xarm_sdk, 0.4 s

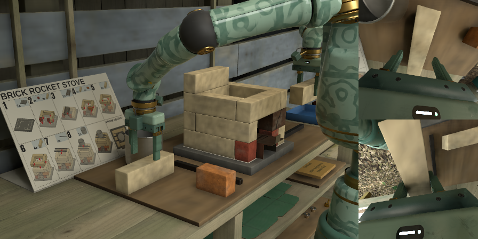R 300 -259 198, 0 0 -100, 100 1 0, 49. L 507 375 101, 0 0 -100, -100 0 0, 76. Base. Camera -296 1232 528, 60 -75 -27, -78 -62 0
right.set_servo_cartesian([299.6, -259.2, 197.5, -179.8, -0.2, 90.3])
right.set_gripper_position(378)
left.set_servo_cartesian([506.9, 375.0, 100.6, -180.0, 0.2, -90.3])
left.set_gripper_position(587)
base.move(0.0, 0.0, 0.0)

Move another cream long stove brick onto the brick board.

right.set_servo_cartesian([292.0, -270.9, 100.3, -179.8, -0.2, 90.4])
right.set_gripper_position(298)
left.set_servo_cartesian([506.9, 375.2, 100.5, -180.0, 0.2, -90.3])
base.move(0.0, -0.1, 0.0)
